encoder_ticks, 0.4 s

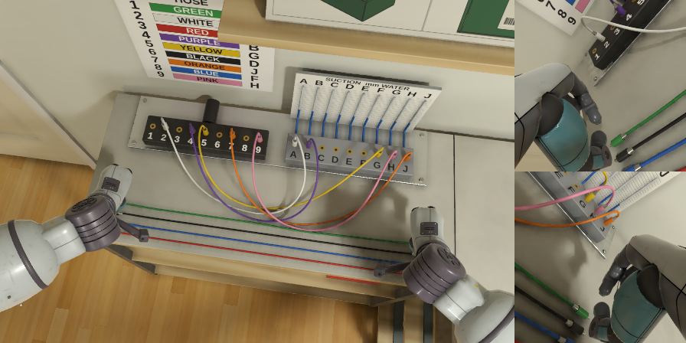R joints 133 64 -102 117 50 -76 52, 748 -356 64, 1 -34 -94, 100 1 0, 3, tips 24 41 133, 27 75 135, 8 54 93. L joints 147 66 -118 118 52 -72 55, 731 393 64, -2 34 -94, -100 -4 1, 3, tips 24 -41 133, 27 -75 135, 8 -54 93. Torso joints 291. Base. Camera 478 -9 1094, 34 6 -94, 16 -99 -1
3566,2782,892,3381,2613,1180,2643,3,24,41,133,27,75,135,8,54,93,3725,2804,703,3388,2645,1228,2674,3,24,-41,133,27,-75,135,8,-54,93,291,0,0,2048

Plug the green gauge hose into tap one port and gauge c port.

3541,2770,885,3382,2574,1182,2662,3,25,41,133,27,75,135,8,54,92,3700,2794,698,3392,2606,1230,2694,4,25,-41,133,27,-76,135,8,-55,92,291,0,0,2048
